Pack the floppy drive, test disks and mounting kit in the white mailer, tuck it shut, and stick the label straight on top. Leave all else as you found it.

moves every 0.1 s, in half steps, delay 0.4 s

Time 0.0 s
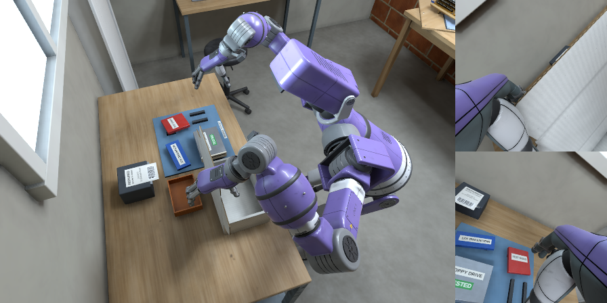C551 R481670464500600500400500499096t515488623i521606624m504606625r487607622e535655525 L486670349500600500600500500096t515512623i521394624m504394625r487393622e555666308

hold
Rt500499499i500502499
Rt500492497i500509496m500505498r500503499
Rt499485492i500515492m500514492r500509495
Rt500481488i500520487m500516489r500515490
Rt500485488i500518486m500514489r500516488
Rt500491491i500511489m500509492
Ri500505494m500507494r500508493
Rt500498498r500506495
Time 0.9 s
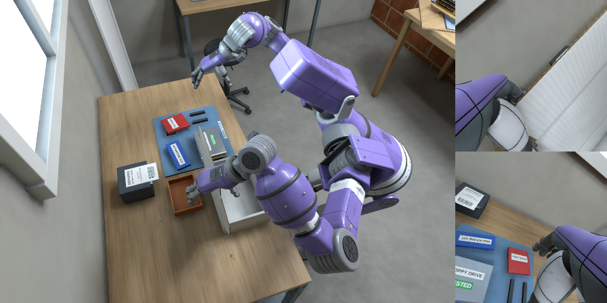C551 R481670464500600500400500499096t515477618i521615620m504616620r487613618e535655525 L486670349500600500600500500096t515512623i521394624m504394625r487393622e555666308

Rt500501500i500499501m500501500r500502499 Lm500501500r500501500
R503520489500498500500t500502501i500499501m500499501r500498502 L511492472507502504500t500499500m500501500r500505500
R511550472500496500500t500506504i500496502m500497501r500495504 L530480430518508510500t500491503i500505502m500503501r500506500
R515568458499494502500t500503504i500495504m500495504r500495504 L543474400525510514500t500498501i500502501m500503500r500502500
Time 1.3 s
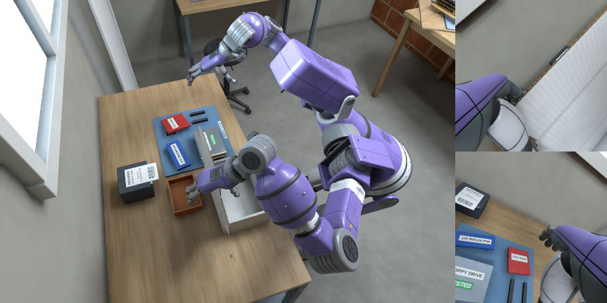C551 R481670464500600500400500499096t515464607i521629607m504629609r487628606e535655525 L486670349500600500600500501096t515512623i521394624m504394625r487393622e555666308

R516574455499492502500 L545472393526510516500t500495501i500505501m500505500r500505500
R515574458500494500500t500501502i500497503m500496504r500496504 L542474398524512516500t500496500i500509500m500509500r500505500
R515576458500494500500t500504503i500496504m500495504r500496503 L543474394524512516500t500495500i500509500m500510500r500505500
R516574455499492502500i500496504m500495504r500495504 L543474392527510514500t500492500i500506499m500511500r500508500
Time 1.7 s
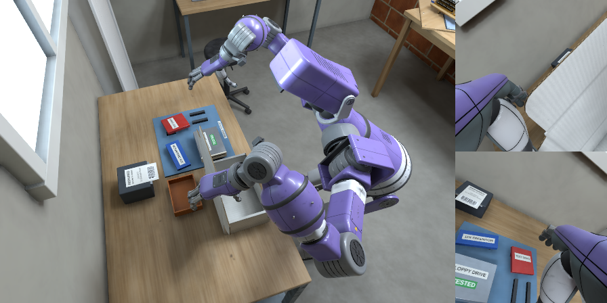C551 R482677460500600500400500497096t515468609i521627609m504627610r487626608e534658525 L490667340496600509600505497096t515507624i521397625m504396626r488398622e566671303

R517574457499492502500t500503502i500495504m500495504r500496503e483522488 L542474396527510514500t500491500i500501499m500504500r500505500
R511554470t500502501i500495503 L531482426517508512500t500496500i500503500m500504500r500505500
R504522487t500502501 L514492469t500497500i500504500r500504500
R501506498t500503502 Lt500497500i500502500
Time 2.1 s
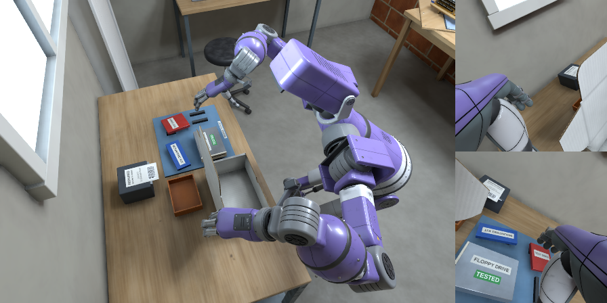C551 R485694450498600500400498492096t515471613i521622614m504621616r487621613e530664523 L499661317485595529598518491080t515502625i521408626m504407626r488404622e580676300

Rt500502501i500498501m500499500 Lt500487500i500506500m500504499
Rt500505503i500496502m500497501 Lt499500500i500500499m500501500
Rt500501500i501500500m500499500 Lt500493500i500505500m500503500
Ri500502499m500501500 Lt500505499i500498500m500499500 B500499501
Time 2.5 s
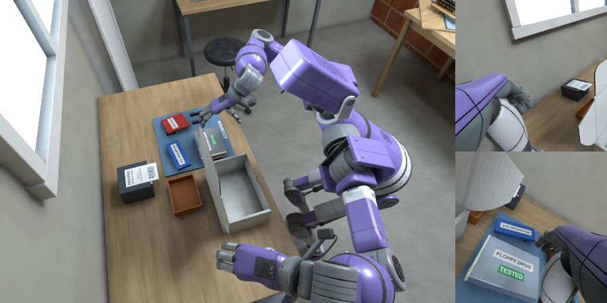C551 R487703445498600500401498489096t515475615i521617618m504617619r488618615e528666522 L504658305481590540596526489069t515495625i521412626m504412626r488411622e581676299

Rt500499500 B501495508
Rt500499500 Lt500505500m500498500 B504487519
B506479530
B508474539
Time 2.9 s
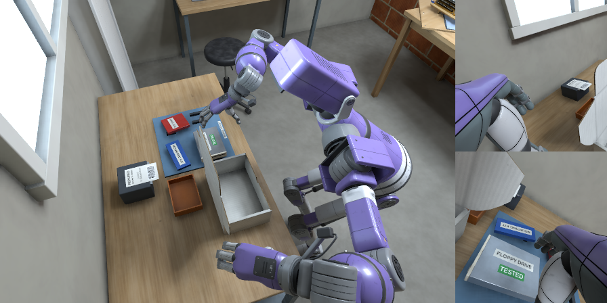C551 R487703445498600500401498489096t515478617i521615618m504616619r488618615e528666522 L504658305481590539596525489058t515488625i521415625m504415625r488412622e581676299

B508471543
L501500498502500501500 B508472542
B507477535
B505483526
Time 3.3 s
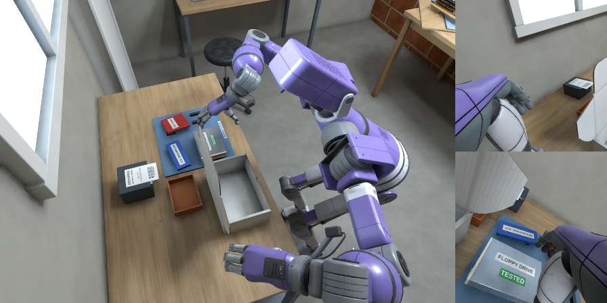C551 R484703443498600500401498483096t515477617i521617618m504617619r488618615e518666522 L510658305478590538597525495066t515493625i521413625m504413625r488412622e589676305

B502491513
hold
hold
hold
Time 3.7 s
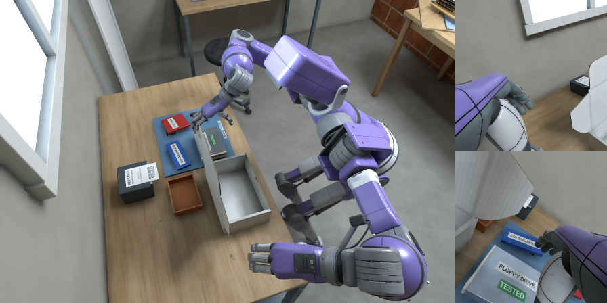C551 R479703440498600499404498471096t515477617i521617618m504617619r488618615e504666522 L521658305474590536596526507066t515493625i521413625m504413625r488412622e600676314

hold
hold
hold
R498506499m500499500r500499501
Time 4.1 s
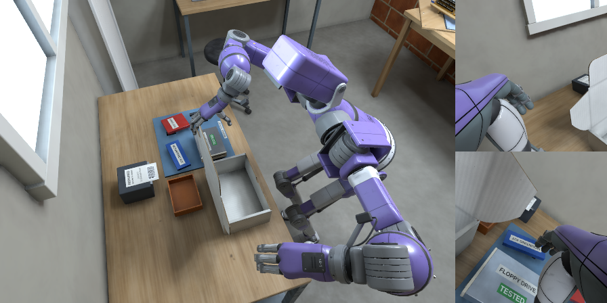C551 R479703439498600499405498470096t515477617i521617618m504617619r488618615e504666522 L523658305473589536596526508066t515493625i521413625m504413625r488412622e600676315

R491534495t500502501i500499500r500498501
R483562493t500506502i500497501m500498500r500497502
R483572493t500503502i500499501m500500501
R487570494t500505502i500498501m500499500r500496502
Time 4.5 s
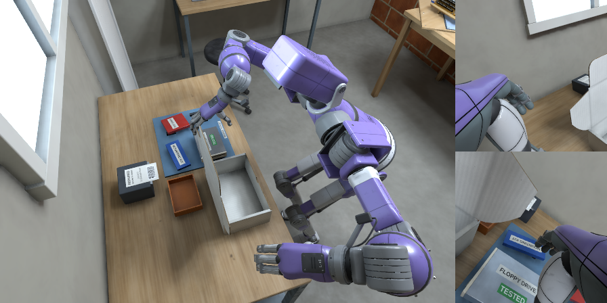C551 R479703439498600499405498470096t515477617i521617618m504617619r488618615e504666522 L523658305473590536596526508066t515493625i521413625m504413625r488412622e600676315

R493560496t500497499i500501500m500499501
R496544499t500501501i500496502m500495503r500494503
R500524500t500501501i500497502m500496503
Ri500496503m500496503
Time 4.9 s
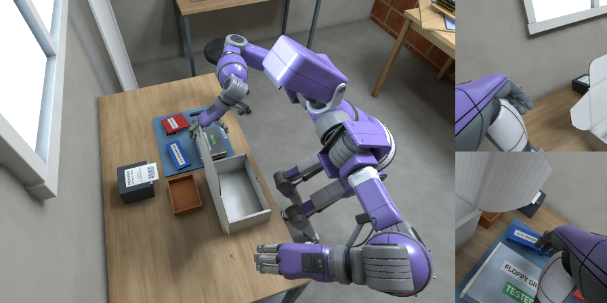C551 R476715438498600499405498470096t515481619i521615618m504616620r488615617e502674521 L523658305473590536596526508066t515493625i521413625m504413625r488412622e600676315

R500500500t500505503i500497502m500496503r500499501
Rt500507503i500494503m500494502r500497501
Rt500511504i500490504m500489502r500491501
Rt500509502i500489503m500488501r500489501
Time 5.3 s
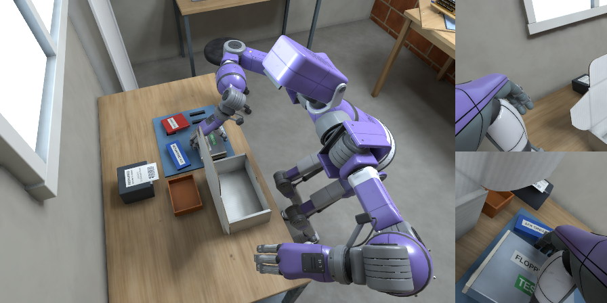C551 R475723437498600499405498470096t515482620i521612620m504611622r488609620e502677521 L523658305473590536596526508066t515493625i521413625m504413625r488412622e600676315

Rt500498499i500502499m500495500
Rt500512503i500498501m500499500r500499500
Rt500527505i500492503m500497501r500499500
Rt500536504i500483504m500493501r500498501
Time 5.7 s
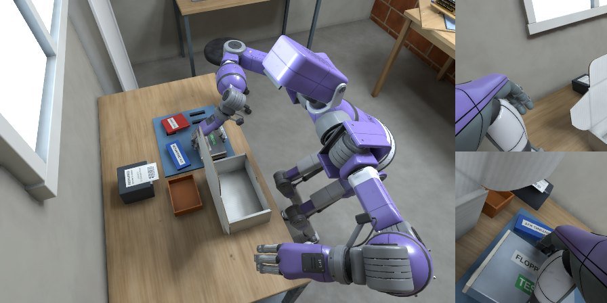C551 R475723437498600499405498470096t515487623i521606624m504603625r488603621e502677521 L523658305473590536596526508066t515493625i521413625m504413625r488412622e600676315

R500494500i500482504m500490501r500494501
R500488500t499535504i500477505m501485500
R498474499m501484500
R498464499
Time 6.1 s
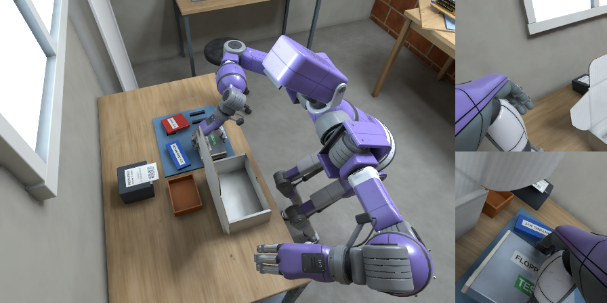C551 R475723437498600499405498470096t516490623i521607624m504603625r487603621e502677522 L523658305473590536596526508066t515493625i521413625m504413625r488412622e600676315

R501458498i499480504m500486500r501494501
R500454500e502472499
R500466500e502478499
Re501490498
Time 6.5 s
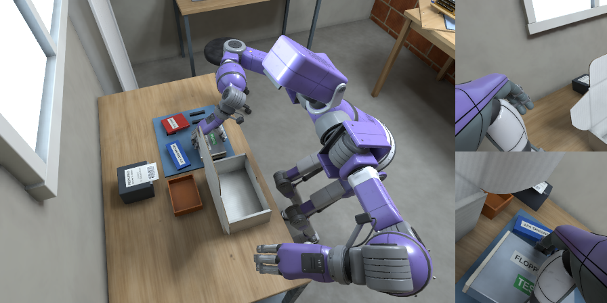C551 R475720438498600499405498470096t515488623i521605624m504602625r487603621e502675521 L523658305473590536596526508066t515493625i521413625m504413625r488412622e600676315

hold
hold
R529466509500498500500
R555436511
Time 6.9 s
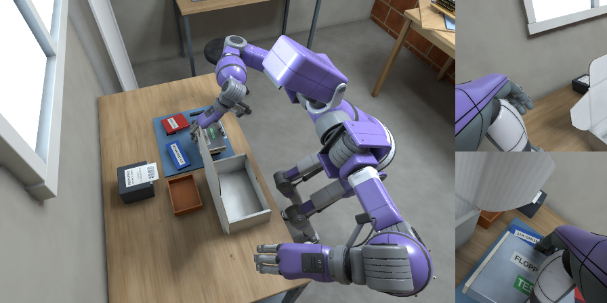C551 R475713437498600499405498470096t515488623i521605624m503602625r488602621e502671521 L523658305473590536596526508066t515493625i521413625m504413625r488412622e600676315

R560438483500498500500t498538504m501487500
R550460444
R540482416501498498500
R533494406e474476400
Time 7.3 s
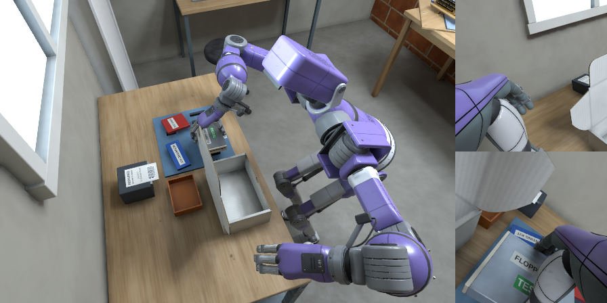C551 R479708438498600499405498469096t515488623i521605624m503602625r488602621e503668522 L522658305473590536596526508066t515493625i521413625m504413625r488412622e600676315

R530498401e480478394
R530498402e488482394
R530498402e496484396
R527498404e504486399
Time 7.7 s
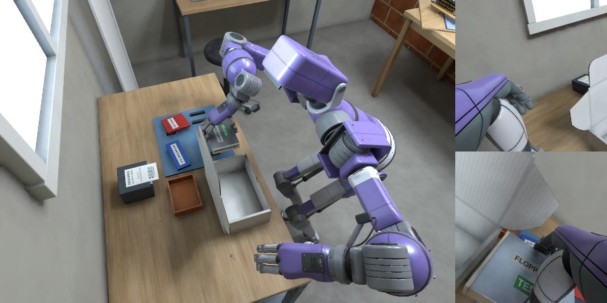C551 R489702426499600499405499468096t515488623i521605624m504602625r488603621e498662505 L523658305473590536596526508066t515493625i521413625m504413625r488412622e600676315

R527498404e509492400
R529502404e517492403
R526516414e518504413
R521532425e521504425
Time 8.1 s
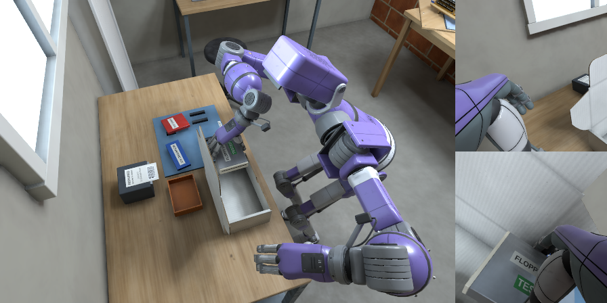C551 R496702404499600499405499468096t515488623i521605624m504602625r488603621e497658482 L523658305473590536596526508066t515493625i521413625m504413625r488412622e600676315

R510554453e509516457
R500570481e498530479
R494578498e492536493
R496576501e489550495
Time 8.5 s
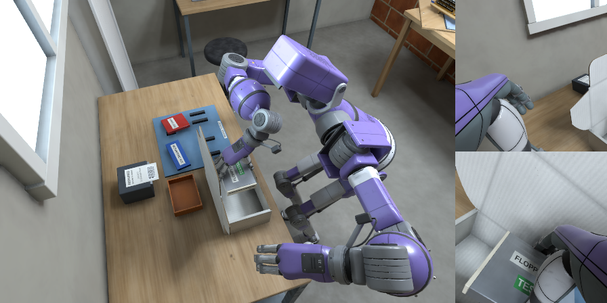C551 R502705384499600500405499468096t515488623i521605624m504602625r488603621e501658462 L523658305473590536596526508066t515493625i521413625m504413625r488412622e600676315

R498556499e487560500
R500538500t499528504i499486503m501490500r501495501e489556501
R499518502t500509502i500495501m500497500r500498500 Le502498501
Rt500499500i500501500m500501500r500501500
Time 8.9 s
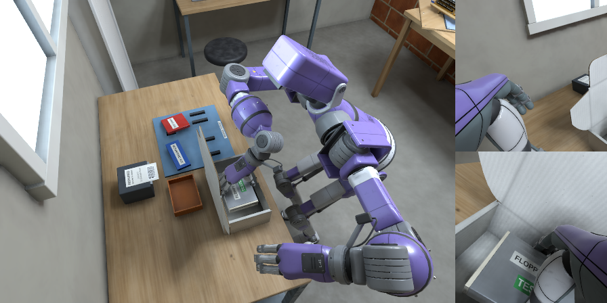C551 R502720380499600499405499468096t515488623i521605624m504602625r488603621e500667459 L523658305473590536596526508066t515493625i521413625m504413625r488412622e600676315

Rt500499499i500501499m500501500
Rt500498499i500501499m500502500r500502500
Rt500498499i500501499m500502500r500503500
Ri500502498m500502500
